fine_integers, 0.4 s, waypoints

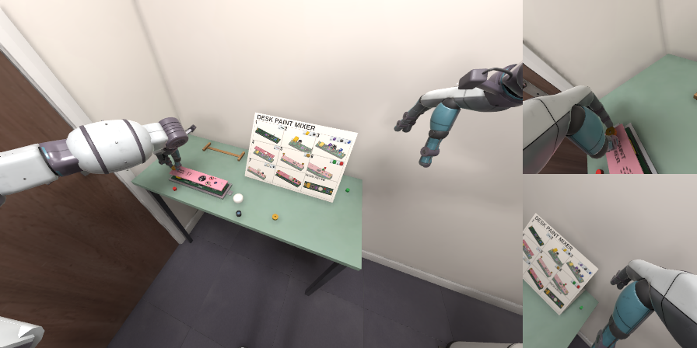R 616 -319 369, 0 0 -100, 100 0 0, 119, tips 21 -14 152, 30 130 154, 6 130 155. L 696 507 67, -2 -1 -100, -21 -98 1, 7, tips 23 -40 152, 24 -78 154, 9 -56 87. Base. Head 9 48. Camera 192 12 645, 67 11 -74, 16 -99 0
61586,-31860,36913,22208,22198,-35,11900,2126,-1357,15191,2995,12958,15361,573,13027,15451,69610,50732,6678,31140,-3344,-253,651,2253,-3987,15241,2421,-7784,15438,865,-5572,8698,0,0,0,1576,8320

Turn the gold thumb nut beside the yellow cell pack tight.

61599,-31859,36897,22209,22199,-36,11900,2124,-1353,15192,2996,12954,15362,572,13023,15453,69581,50707,6637,31135,-3342,-261,0,1559,-5294,15040,3093,-6458,15141,861,-5578,8631,7,17,0,1560,8327
